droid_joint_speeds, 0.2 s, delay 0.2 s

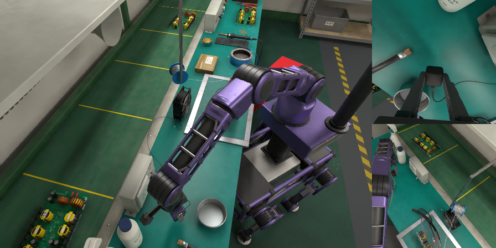R joints -5 59 13 59 -13 73 -164, 620 116 64, -16 -7 -99, 5 -100 6, 35. Torso joints 44. Camera 749 384 840, -33 -57 -75, -87 50 1

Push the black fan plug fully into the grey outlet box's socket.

[-0.27, -0.46, -0.31, 0.74, -0.30, -0.77, 0.71, 1.00, 0.000]
